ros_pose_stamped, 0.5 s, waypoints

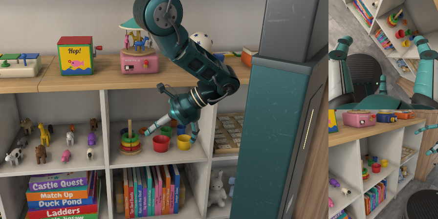R 215 -39 753, 60 -27 -76, -34 -94 6, 148, tips 0 -84 153, 73 42 153, -73 42 153. Camera -266 679 1208, 52 -74 -42, -81 -59 2
pose: {position: {x: 0.2154, y: -0.0387, z: 0.7532}, orientation: {x: 0.925, y: -0.150, z: 0.337, w: 0.089}}
gripper: {position: 0.1478}
thumb: {thumb_x: 0.0000, thumb_y: -0.0841, thumb_z: 0.1526}
index: {index_x: 0.0727, index_y: 0.0420, index_z: 0.1526}
middle: {middle_x: -0.0727, middle_y: 0.0420, middle_z: 0.1526}

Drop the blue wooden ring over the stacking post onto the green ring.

pose: {position: {x: 0.2154, y: -0.0385, z: 0.7375}, orientation: {x: 0.925, y: -0.150, z: 0.337, w: 0.089}}
